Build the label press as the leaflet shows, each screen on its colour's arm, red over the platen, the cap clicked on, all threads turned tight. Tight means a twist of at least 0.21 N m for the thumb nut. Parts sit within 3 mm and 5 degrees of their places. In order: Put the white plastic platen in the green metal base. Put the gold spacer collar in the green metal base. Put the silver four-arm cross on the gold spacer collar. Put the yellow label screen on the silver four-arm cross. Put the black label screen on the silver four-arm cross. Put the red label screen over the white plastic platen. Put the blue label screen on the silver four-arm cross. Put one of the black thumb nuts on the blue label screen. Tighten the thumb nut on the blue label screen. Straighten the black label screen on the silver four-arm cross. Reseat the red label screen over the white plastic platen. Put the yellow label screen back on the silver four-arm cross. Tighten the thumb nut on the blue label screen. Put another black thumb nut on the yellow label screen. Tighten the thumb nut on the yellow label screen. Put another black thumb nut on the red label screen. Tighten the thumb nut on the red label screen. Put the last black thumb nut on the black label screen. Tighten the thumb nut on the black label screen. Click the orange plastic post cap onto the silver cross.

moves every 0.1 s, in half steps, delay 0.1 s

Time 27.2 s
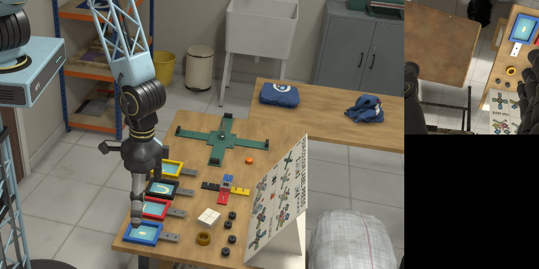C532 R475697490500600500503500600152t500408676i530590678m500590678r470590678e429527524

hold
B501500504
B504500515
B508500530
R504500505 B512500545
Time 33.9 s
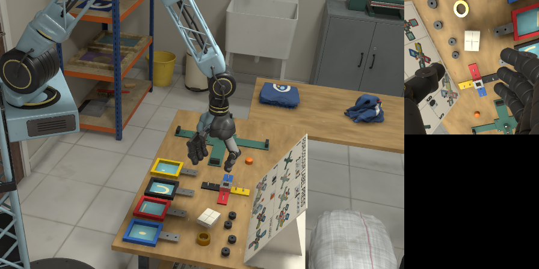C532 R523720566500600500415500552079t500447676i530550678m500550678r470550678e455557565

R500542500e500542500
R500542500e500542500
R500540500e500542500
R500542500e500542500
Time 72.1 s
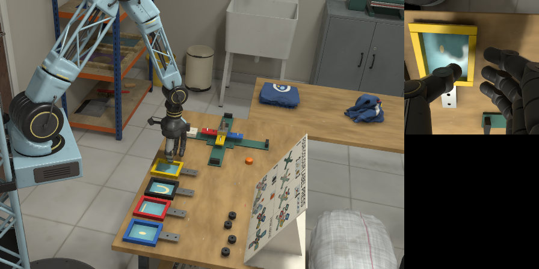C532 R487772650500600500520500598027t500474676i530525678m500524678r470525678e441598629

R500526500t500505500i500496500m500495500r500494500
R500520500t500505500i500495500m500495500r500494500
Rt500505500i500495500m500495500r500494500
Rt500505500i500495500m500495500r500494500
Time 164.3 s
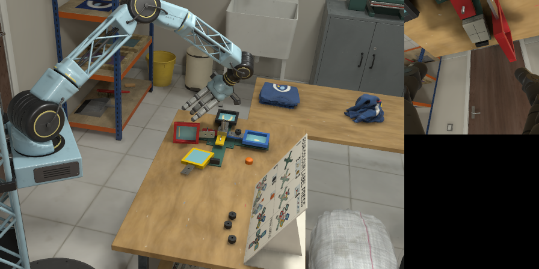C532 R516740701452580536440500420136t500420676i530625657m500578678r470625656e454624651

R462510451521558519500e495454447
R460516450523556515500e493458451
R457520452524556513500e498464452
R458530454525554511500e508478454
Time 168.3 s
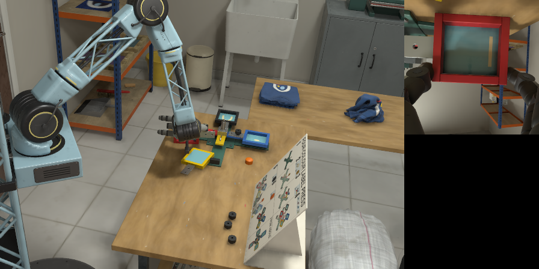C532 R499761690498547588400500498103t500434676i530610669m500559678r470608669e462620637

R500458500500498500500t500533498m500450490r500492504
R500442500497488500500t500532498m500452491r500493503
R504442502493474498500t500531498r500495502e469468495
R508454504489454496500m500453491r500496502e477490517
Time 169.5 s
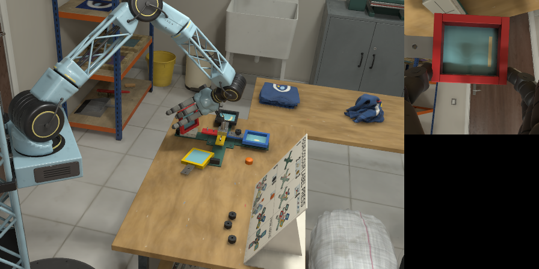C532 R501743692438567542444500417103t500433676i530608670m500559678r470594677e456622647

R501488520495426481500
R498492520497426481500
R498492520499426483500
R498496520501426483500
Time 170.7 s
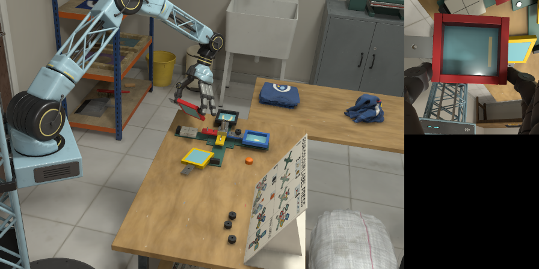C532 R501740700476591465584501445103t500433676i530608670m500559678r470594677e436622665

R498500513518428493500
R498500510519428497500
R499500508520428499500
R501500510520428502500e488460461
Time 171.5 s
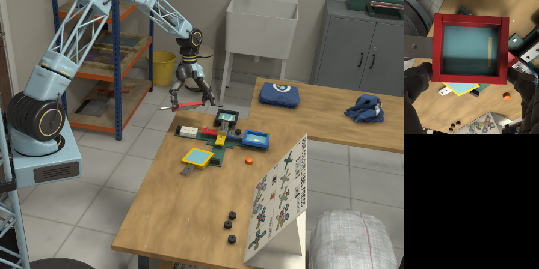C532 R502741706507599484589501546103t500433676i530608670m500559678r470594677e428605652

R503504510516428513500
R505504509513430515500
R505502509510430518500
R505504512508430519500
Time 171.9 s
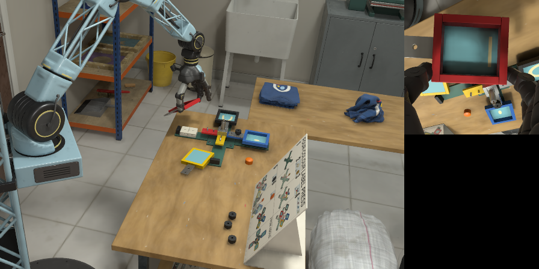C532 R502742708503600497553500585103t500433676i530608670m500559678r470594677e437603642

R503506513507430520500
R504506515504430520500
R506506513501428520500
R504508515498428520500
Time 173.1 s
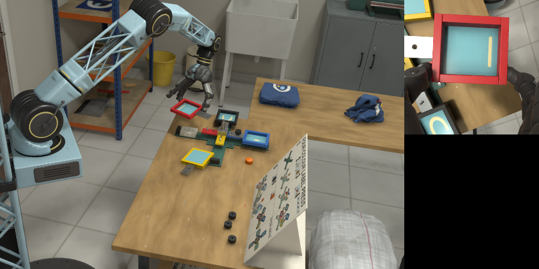C532 R504747717480593469416500554103t500433676i530608670m500559678r470594677e464632649

R498516507487454503500
R498516504490468501500
R498516501494480500500
R500510500497490500500
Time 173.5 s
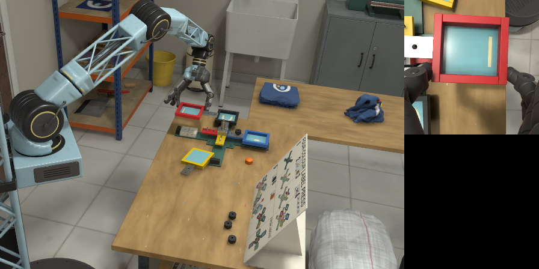C532 R504751718490589457402500522103t500433676i530608670m500559678r470594677e462638656

hold
hold
hold
R500500500
R500508500497500500500
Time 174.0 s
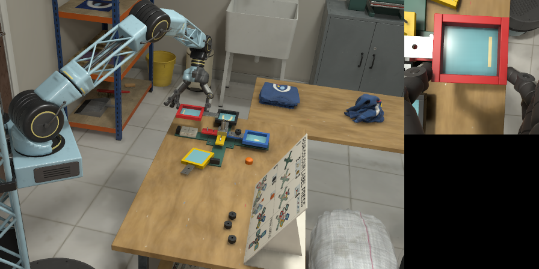C532 R504752718492589455402500518103t500433676i530608670m500559678r470594677e462639657

R500522500
R498538501494500500500
R498546501493500501500
R498548501493500501500
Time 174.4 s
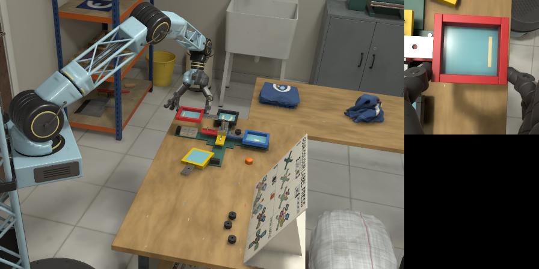C532 R504756718492588453402501518103t500433676i530608670m500559678r470594677e462642659

R498544501
R499532498499500498500
R499516498
hold
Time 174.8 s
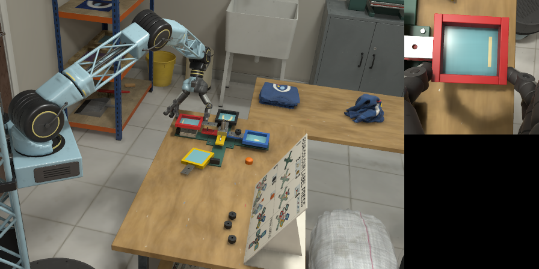C532 R503765718492586450402501518103t500433676i530608670m500559678r470594677e463649663

hold
hold
hold
R501504502503504500500
R501508502
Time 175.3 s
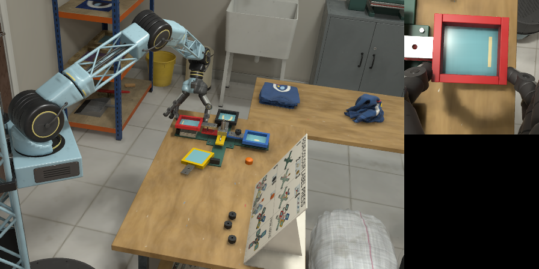C532 R503766718492586450402501518103t500433676i530608670m500559678r470594677e463649663

R503510500503504500500
R500510500
R500510500
R500512500
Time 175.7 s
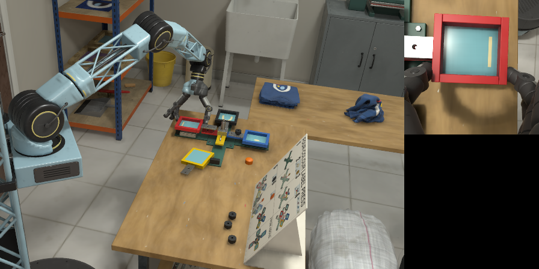C532 R504768718491587452402501520103t500433676i530608670m500559678r470594677e464650662

R499514498500498500500
R498514494500496500500
R499514496
R499512498
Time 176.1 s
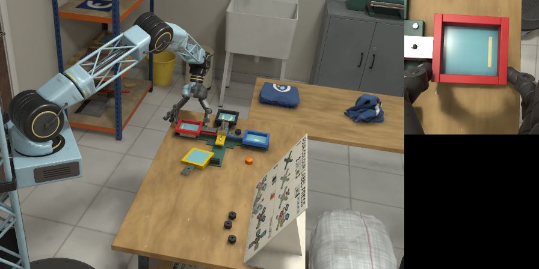C532 R503771718491587452402501519103t500433676i530608670m500559678r470594677e465651663

R500508500
hold
hold
Rt500519500m500471497
Rt500499500m500500501
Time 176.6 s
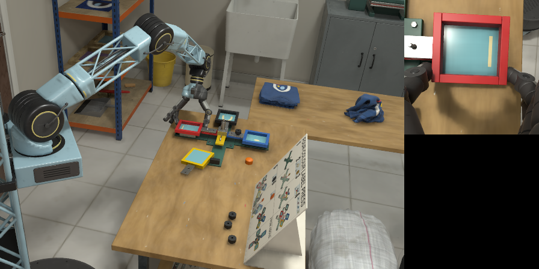C532 R503772718491587452402500519103t500433676i530608670m500559678r470594677e465652663

hold
Rm500500501
Rt500500501m500499500
Rt500499501m500500499
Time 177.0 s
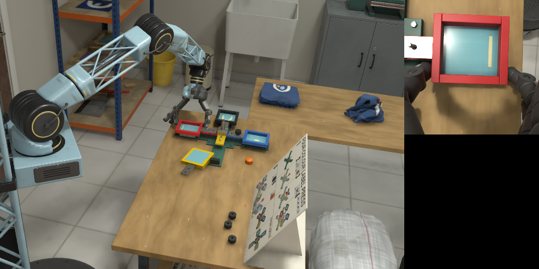C532 R503773718491587452402500519108t500431675i530608670m500562679r470594677e465652663

R500498500t500495501i500501499m500504500r500502499
R500494500t500489500i500508494m500513499r500515492
R499478498t500489500i500507495m500513500r500520489
R500462497t500494500i500514489m500509500r500522486
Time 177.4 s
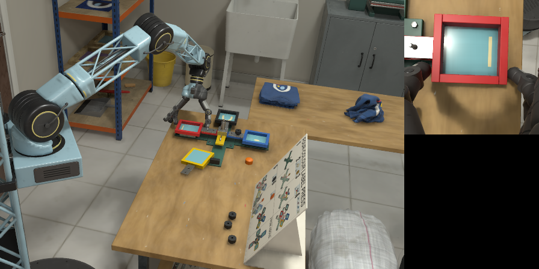C532 R503772718491587452402501519123t500424676i530609669m500569678r470602673e465652663

R501438489503502500500t500499500m500503500r500516489
R502424475507504499500t500502500i500509493r500511492
R505432444513506497500i500509492r500506495
R509454414520510496500t500503499i500505496
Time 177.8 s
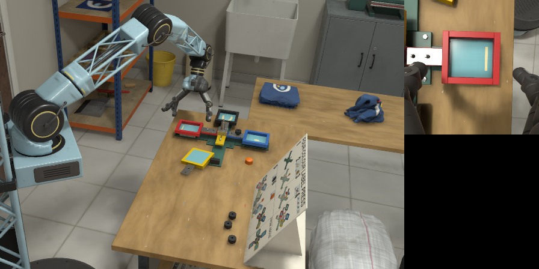C532 R504759715491589455402501520131t500421676i530620661m500575678r470623659e464642658

R510478394525512495500i500503497r500502498
R510494387527514495500
R508504386529514494500i500501499r500503497
R508508389528514492500
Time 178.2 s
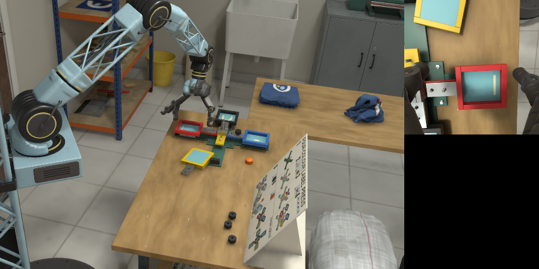C532 R506756693493596472404501529129t500423676i530624658m500575678r470622659e463621637

R510510387529514491500
R508514389529514491500
R509518390526514491500r500504496
R509520399522512492500
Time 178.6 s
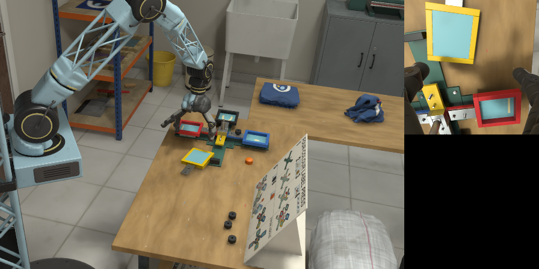C532 R507758670498600493408500539128t500423676i530625657m500575678r470622659e461607614

R507526415518508493500
R504532431513506494500
R504536455507504496500
R502534477504502499500
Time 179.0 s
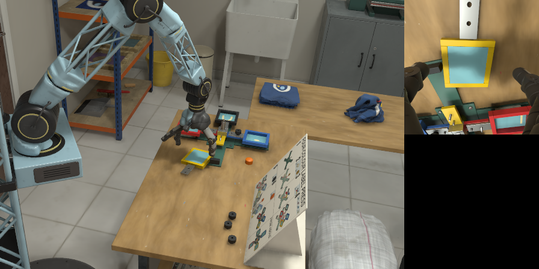C532 R509764654503600505410500544128t500423676i530625657m500575678r470622659e460603600

R501522492
hold
R499500498
R500500500
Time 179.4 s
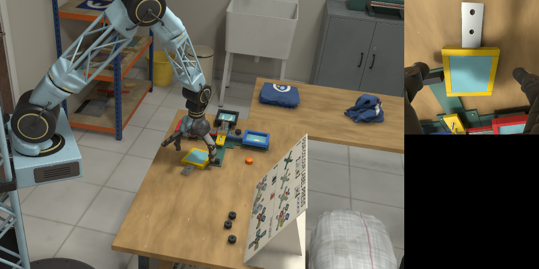C532 R509768652503600507410500545128t500423676i530625657m500575678r470622659e462605598

Rt500501500m500499500r500502498
R499508496t500505500m500496500
R496518493m500495500
R496526493500498500500m500495500r500503497
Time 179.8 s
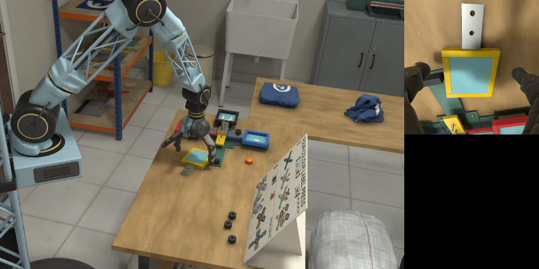C532 R509769651503600506410500544124t500426676i530625657m500573678r470621660e463605599

R499528496t500503500m500495500
R499528498
R500526500t500503500
R501520502t500499500m500498500
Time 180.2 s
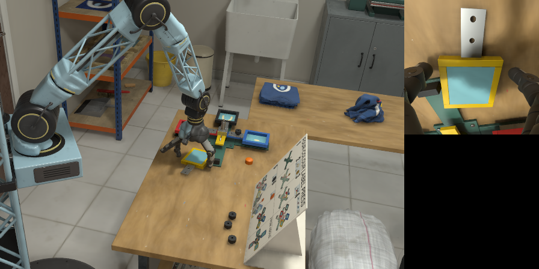C532 R509775651503600506410500544116t500429676i530625657m500567678r470620661e466608600

R501514502t500506502i500497503m500487501r500502498
Rt500501500i500501500m500499500r500504496
Rt500502500r500503497
Ri500501499m500505500r500503497
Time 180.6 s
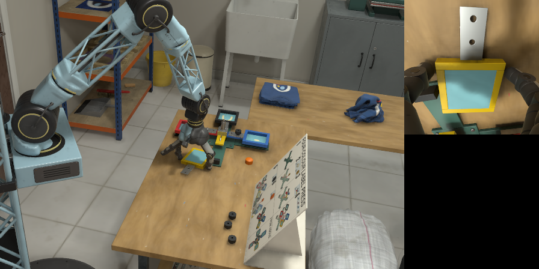C532 R509778651503600506410500544108t500431676i530624658m500562678r470619662e467610601

Rm500504500
Rt500501500m500500499r500506495
Rt500504500m500495500
Rt500508500m500491500
Rt500510500m500489500
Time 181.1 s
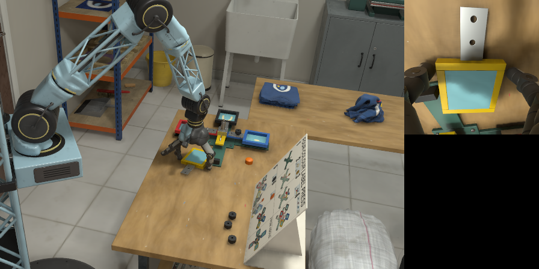C532 R509778651503600506410500544107t500433676i530623658m500564678r470623659e467610601

Rt500510500m500489500
Rt500501500m500499500
Rt500505501i500500499m500484500r500499501
Rt500519499i500497503m500463495r500495504
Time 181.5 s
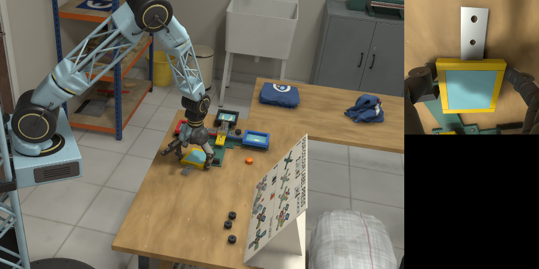C532 R509778651503600506410500544097t500438676i530623659m500559678r470624657e467610601

Rt500533496i500493505m500446487r500492507
Ri500492506m500450488r500492507
Rt500538494i500492506m500446485r500492506
Rt500538495i500492505r500492506
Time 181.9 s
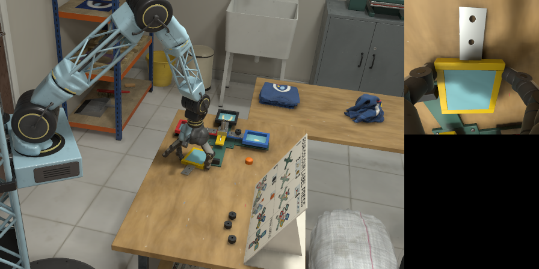C532 R509778651503600506410500544093t500439676i530615665m500555678r470617664e467610602

Ri500492505r500493505
Rt500537495i500492505r500493505
R500484500i500492505r500496503
R500464500i500492504r500498501
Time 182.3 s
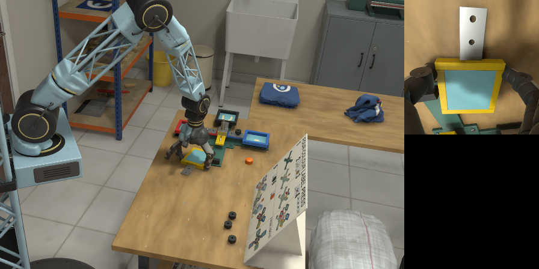C532 R509778651503600506410500544093t500439676i530605671m500555678r470608670e467610601

R500444500494510502500
R500436500490520506500
R503438503483532511500i500496502r500504498
R503448500477542517500
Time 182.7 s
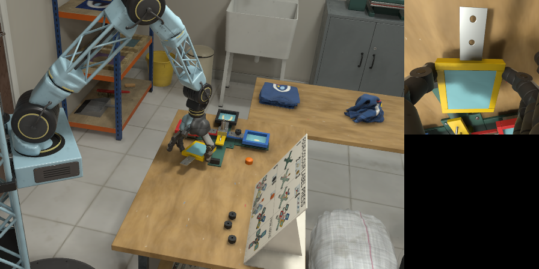C532 R509766651500600501415500552093t500439676i530598675m500555678r470602674e462604600

R504456499476548521500
R503460500475548523500
R502462496478548524500r500499500e513520528
R503464495479548525500e521524522
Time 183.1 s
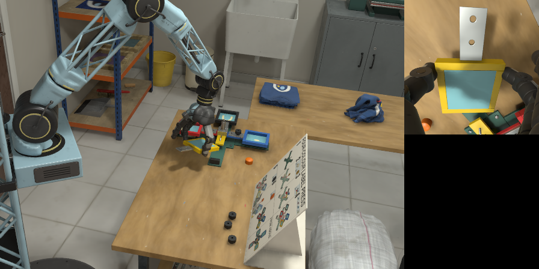C532 R509757650484598487437499578093t500439676i530595677m500555678r470607671e460604606

R505466493484548527500r500497502e529528510
R505470488486548530500r500495503
R504474483489548530500
R504476481492548531500r500499501
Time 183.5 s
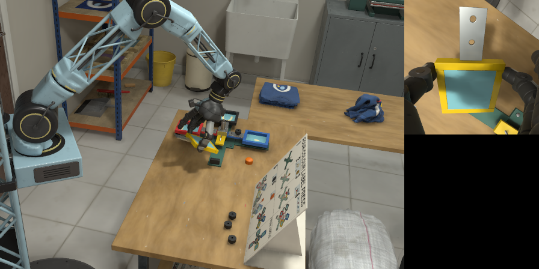C532 R509750648460591486467500595093t500439676i530595677m500555678r470603673e465609608

R502478477494548534500r500499500
R502482472497548534500r500501499
R501488467501548533500r500502498
R502490465503548531500r500499500
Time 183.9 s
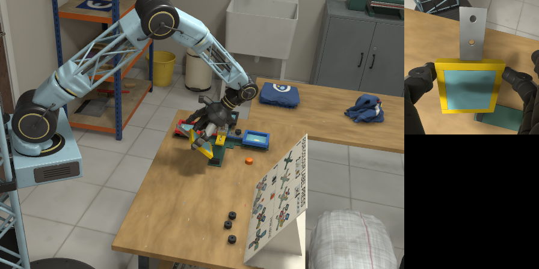C532 R509745644438579501502500600093t500439676i530595677m500555678r470602673e473616602

R500492463506548532500r500496502
R500494463509548532500
R497496463510548531500r500495502
R497498463513548528500
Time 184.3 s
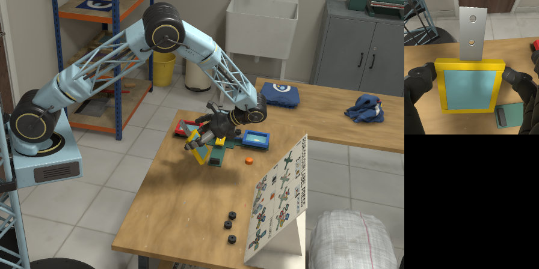C532 R509743637427563528536500593093t500439676i530595677m500555678r470599675e479621590

R496500461516548528500
R498502460519548526500r500498501
R496506459521548524500
R493512461522548523500e506524417
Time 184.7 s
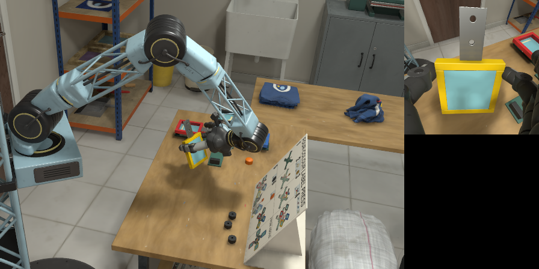C532 R509742630432544559566500575093t500439676i530595677m500555678r470596676e482625574

R493520464525548521500e506530417
R493528467525548518500
R494536474526546515500
R495540481526542512500
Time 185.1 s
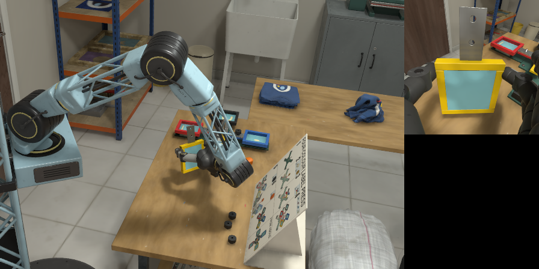C532 R508746623453522585587500549093t500439676i530595677m500555678r470595676e483631556

R494538490523538509500
R494536492519532507500
R495532497512522505500
R497530500507512502500
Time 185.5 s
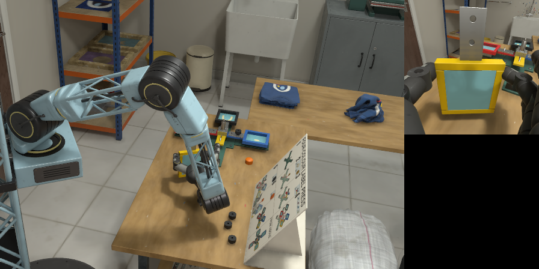C532 R507754621475505597597500525093t500439676i530595677m500555678r470595676e484642541

R500520500503506500500
hold
hold
hold
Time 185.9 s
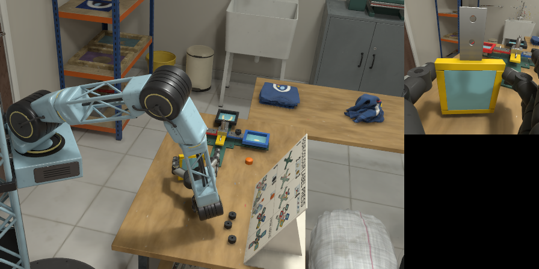C532 R508757621479503598598500521093t500439676i530595677m500555678r470595676e485647537

hold
hold
R498506501
R498512501
R500516500
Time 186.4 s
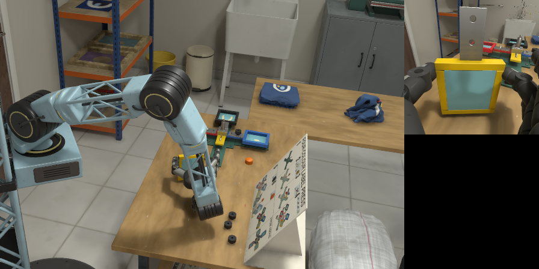C532 R507758621479503598598500521093t500439676i530595677m500555678r470595676e485647537

R500514500
R500510500
R500506500
hold
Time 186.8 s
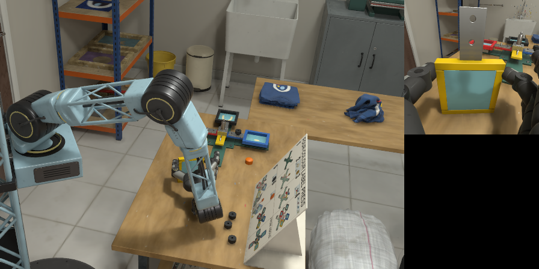C532 R507761621479503598598500521093t500439676i530595677m500555678r470595676e486650537

hold
Rt500519499m500471496
Rt500501500m500500501
R500500500t500499500
Rm500501500
Rt500499500
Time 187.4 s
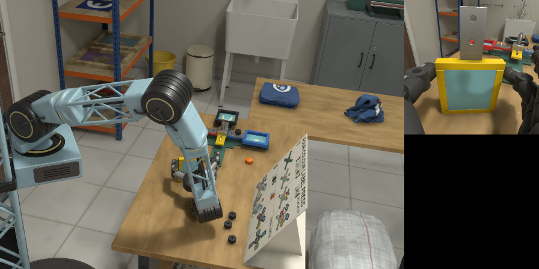C532 R507761621479503598598500521097t500437676i530595677m500557679r470595676e487650536

hold
Rt500495501i500502499m500504500r500502499
R500498500t500487501i500516491m500512500r500516492
Rt500483500i500517491m500518500r500519489
R500494500499500498500t500484499i500516490m500516499r500516490
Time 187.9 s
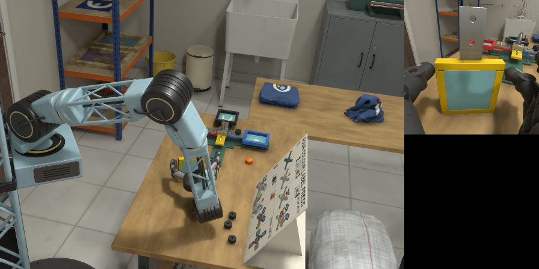C532 R507760621479503598598500521114t500428677i530603672m500565678r470604672e486650537

R500482500487500498500t500490499i500515489r500512491
R500468500476500494500i500512491m500504500r500512491e474416540
R498466501467500492500t500499499i500510492m500501500r500509492
R500470503463498490500t500502500r500506495
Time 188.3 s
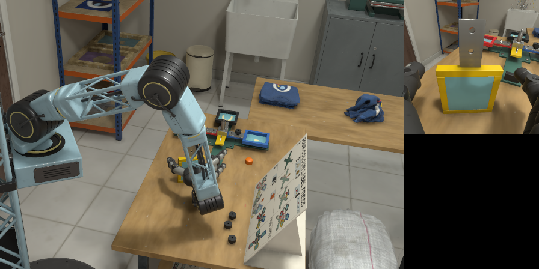C532 R508756621480514597598499521139t500416676i530621660m500578678r470621660e484641540

R500476503457498489500t500502500
R498478504454498489500t500502500r500504496
R500480506453500487500t500503500r500502498
R500484506450500487500t500502500
